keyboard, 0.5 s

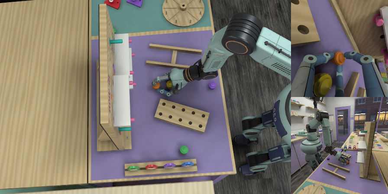R -26 1341 555, -84 53 -4, -31 -43 85, 30, tips 0 -24 146, 19 11 145, -20 12 146. Base. Camera 1368, -6 94 35, 100 6 0

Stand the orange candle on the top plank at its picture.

> a10 r71 s20 x15
